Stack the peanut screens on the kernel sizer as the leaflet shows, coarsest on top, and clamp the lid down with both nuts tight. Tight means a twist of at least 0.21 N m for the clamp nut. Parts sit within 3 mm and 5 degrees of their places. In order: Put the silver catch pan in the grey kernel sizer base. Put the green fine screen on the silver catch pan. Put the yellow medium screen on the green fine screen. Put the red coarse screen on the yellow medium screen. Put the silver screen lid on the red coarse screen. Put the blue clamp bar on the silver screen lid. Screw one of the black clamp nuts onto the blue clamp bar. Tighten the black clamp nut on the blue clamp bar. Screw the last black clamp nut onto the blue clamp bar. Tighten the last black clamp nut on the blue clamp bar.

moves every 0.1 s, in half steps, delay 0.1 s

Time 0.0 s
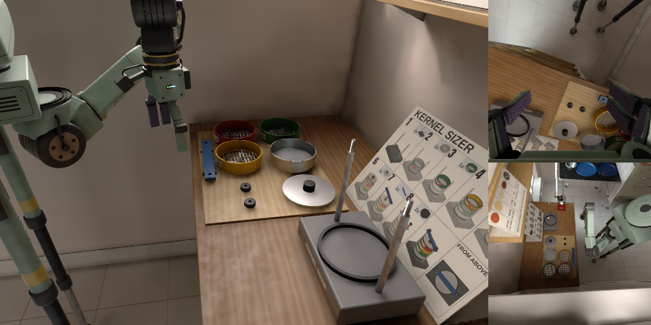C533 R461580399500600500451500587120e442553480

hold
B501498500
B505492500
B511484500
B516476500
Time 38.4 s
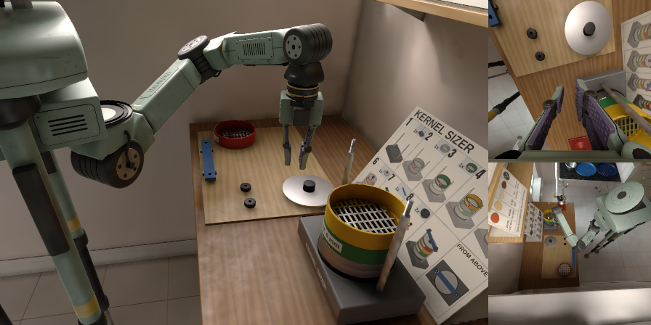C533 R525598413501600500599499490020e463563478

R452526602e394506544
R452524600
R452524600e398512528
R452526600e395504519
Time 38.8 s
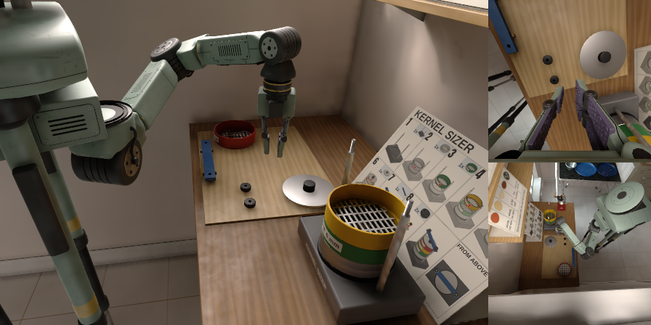C533 R515603435501600500599499490020e440566486

R452524600e401506511
R451524603e399500503
R451524603e406506500
R452524600
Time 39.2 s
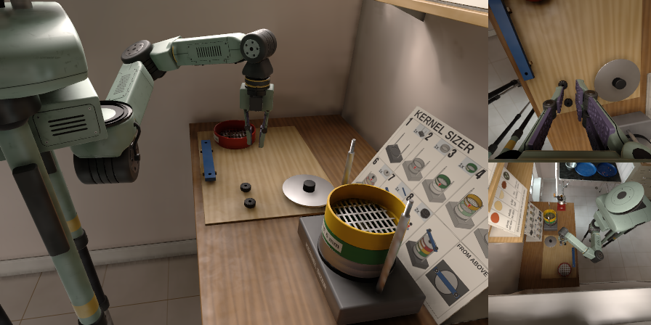C533 R504608456500600500599500490020e419567487

R453526599e423512494
R451526603e426498486
R452522600
R452522600
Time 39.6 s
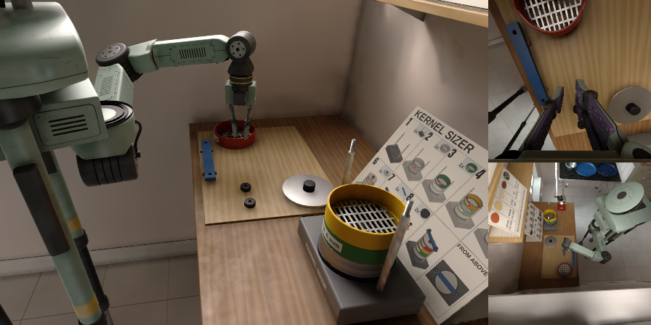C533 R494614478500600500599500490020e404569485

R453524599
R453524599
R452526602
R454524597
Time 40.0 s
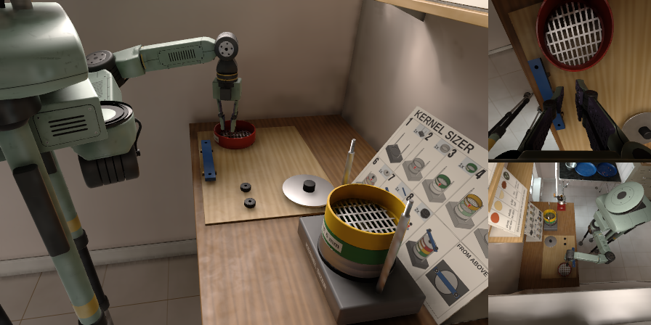C533 R484619499500600499599500490020e395575484

R456522591
R463518579
R473514558
R484508535502502499500
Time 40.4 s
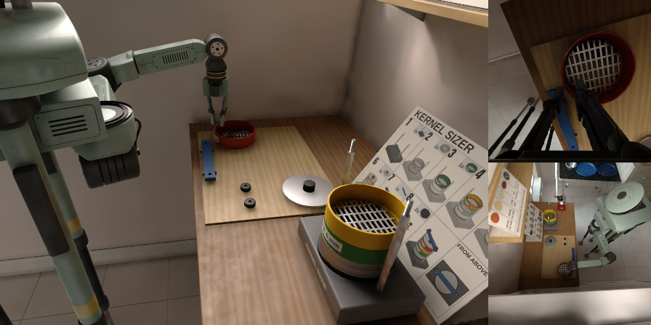C533 R475623517500600499599500490020e392578484

R494504514
R498502505
hold
hold
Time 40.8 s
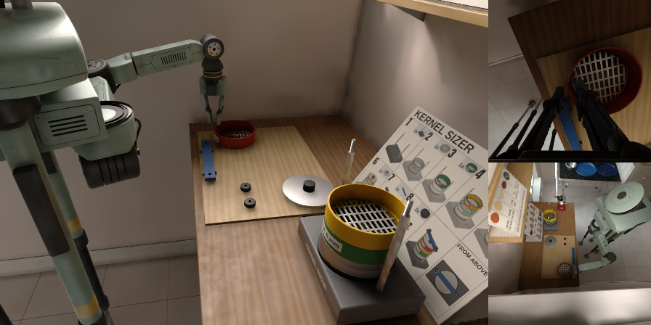C533 R473624520501600500599499489020e392578484

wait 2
R500512500
R500528500
R502544499
R502550499
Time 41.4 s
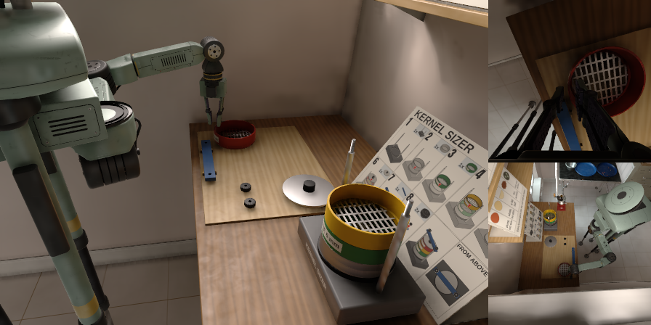C533 R473628520500600500599500489020e391581484

R500542500
R500532500
hold
R500506500
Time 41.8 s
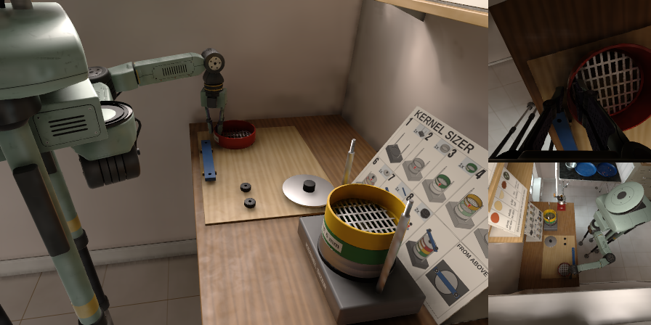C533 R474636520500600500599500489020e391584484

hold
hold
R500498500500500500480
hold
hold
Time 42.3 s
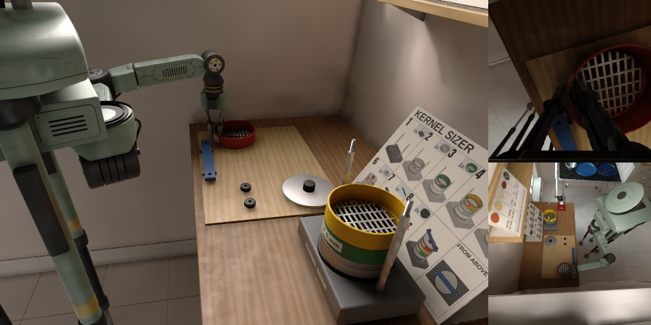C533 R474636520501600500599499489015e391584484

hold
hold
hold
hold
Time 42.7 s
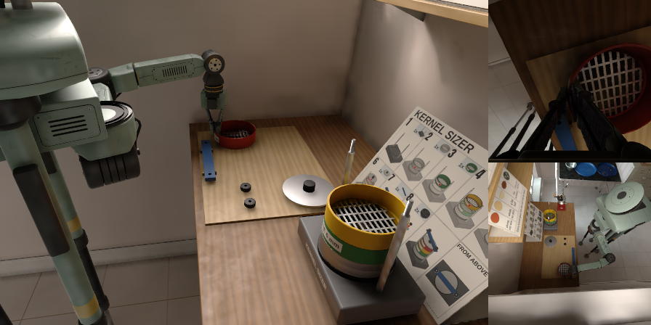C533 R474636520500600500599500489007e391584484

hold
R500498500
R500482500
R499460498
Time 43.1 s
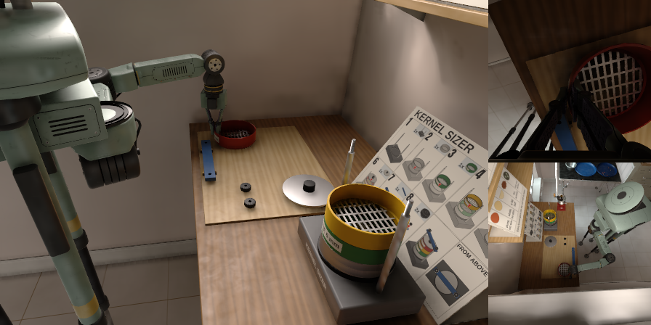C533 R474635520500600500599500489006e391583484

R501432493500500500500e506474499
R505414482e505446493
R512424452e502430486
R519440421e496438482
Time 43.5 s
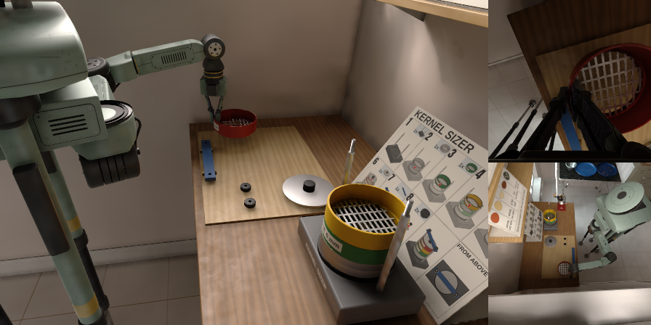C533 R475620515500600500599500489006e392573482

R523456402e496462487
R524464396
R524468392
R524468392
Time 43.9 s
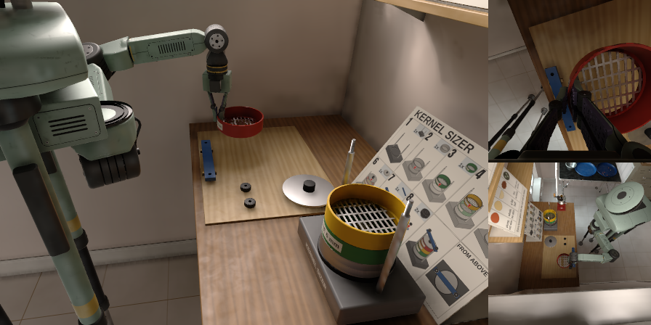C533 R480612494500600501599500489006e392565480

R526470391e517478498
R525470394e525488505
R525470394e531482505
R525468394e536470500
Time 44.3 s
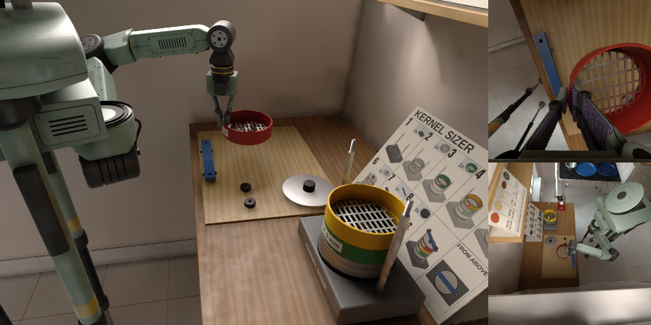C533 R485606472500600501599500489006e397560480

R526468391
R525470394e550472502
R524470396497498499500e558478505
R525468394e575492512
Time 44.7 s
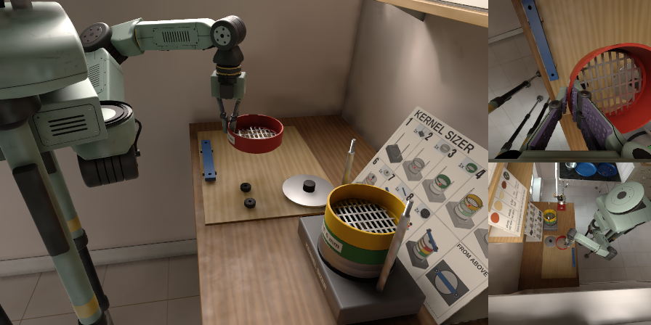C533 R490599449500600501599500489006e407553480

R525468394e582490508
R525470394e591490504
R526468391499500498500e605490499
R526468391e610492492
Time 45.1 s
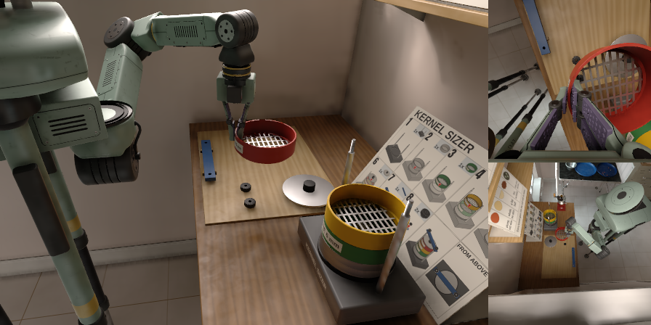C533 R495593426500600501599500490006e427551481

R525470394e615492483
R525472394e606482472
R523474390e610482461
R522480391e602478449
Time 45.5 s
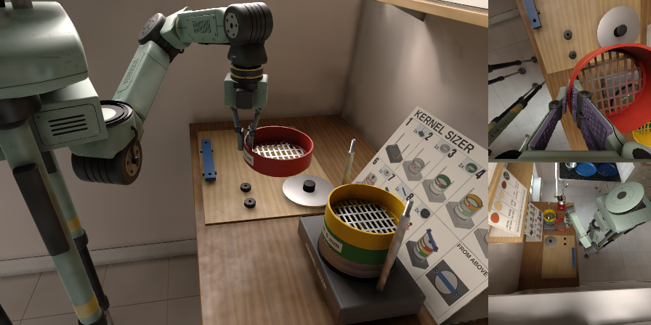C533 R501587403499600501599501490006e450547475

R523486393e602488445
R523490390e600488437
R532496393e602498431
R546498403e589496427
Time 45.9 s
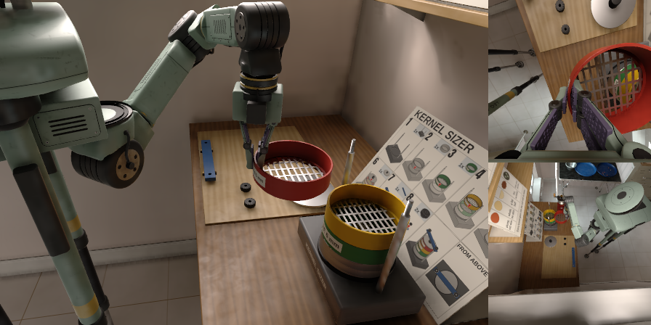C533 R506585381499600501599501490006e472544461

R570500434497500499500e582516439
R590502464e573532453
R595504493498500501500e554532469
R596502508e536520473
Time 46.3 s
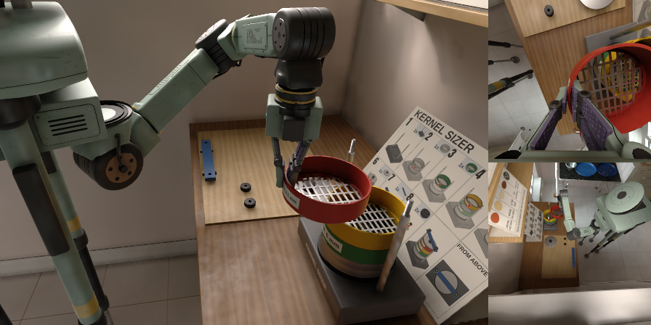C533 R522585371498600500599502490006e487548450

R591502517e527514478
R583504519501500497500
R558512514
R533518508
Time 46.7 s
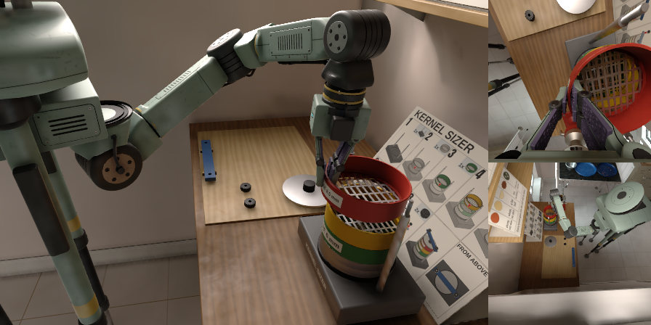C533 R538586373497600500599503490006e493551445

R514514506499500498500
hold
hold
hold
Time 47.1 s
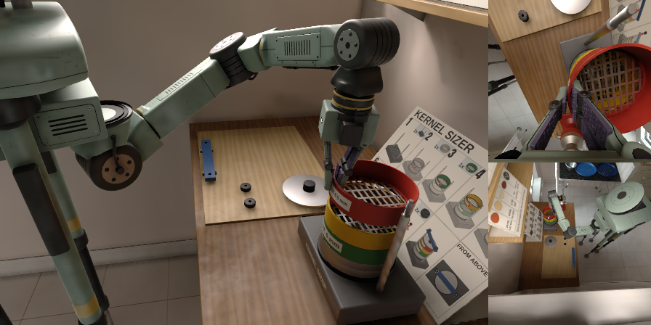C533 R540588374497600500599503490006e493552446

R500502500502500499500
R500506500
R500510500502500499500
R500512500
R500510500
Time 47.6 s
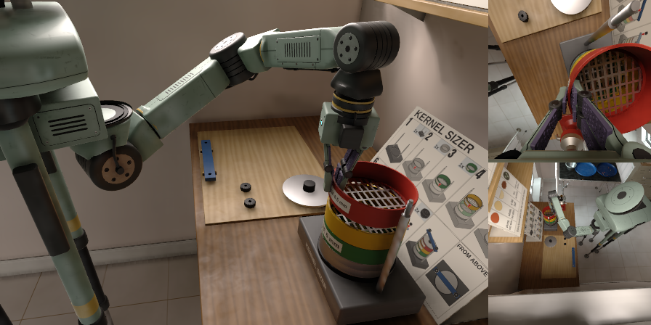C533 R540590374497600501599503490006e493553446

R501506502
R503504501
R503504501499500498500
R502508499500500496500
